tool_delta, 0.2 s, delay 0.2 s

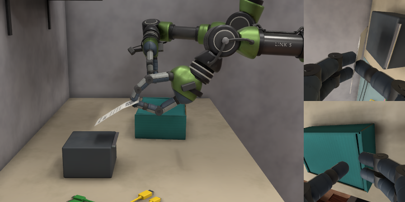R 0 221 1297, 3 87 -50, 11 49 86, 13, tips 0 -16 145, 12 14 147, -12 15 147. L -32 193 834, -95 30 -11, 30 95 0, 0, tips 0 8 145, 12 -6 147, -12 -8 146. Base. Camera 363, 0 23 97, 100 0 0

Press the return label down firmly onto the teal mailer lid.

R500500500500500500501t500500501i500500500m500500500 L512501495500500500500t500497499i500502499m500502499 B500500500
